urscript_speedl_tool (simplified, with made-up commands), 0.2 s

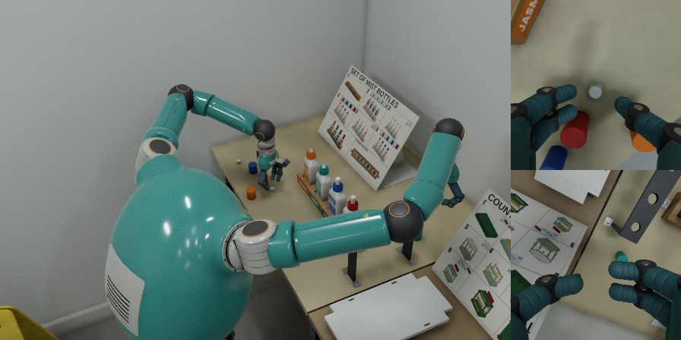R 419 1046 1098, 1 100 0, -78 1 62, 22, tips 0 -20 129, 12 19 131, -12 19 130. L -41 1252 1465, 4 100 6, -56 7 -83, 38, tips 0 28 146, 12 -27 146, -12 -27 146. Base. Camera 2078, -5 63 77, 100 8 0

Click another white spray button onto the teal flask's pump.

right: speedl(in_tool([0.000, 0.000, 0.000, 0.00, 0.00, 0.00]), a=5)
right: rq_move(210)
right: set_thumb([0.000, 0.000, 0.000])
right: set_index([0.000, 0.000, 0.000])
right: set_middle([0.000, 0.000, 0.000])
left: speedl(in_tool([0.001, 0.004, 0.078, 0.00, 0.00, 0.00]), a=5)
left: rq_move(218)
left: set_thumb([0.000, -0.030, 0.000])
left: set_index([0.000, 0.029, 0.000])
left: set_middle([0.000, 0.029, 0.000])
set_base([0.000, 0.000, 0.00])
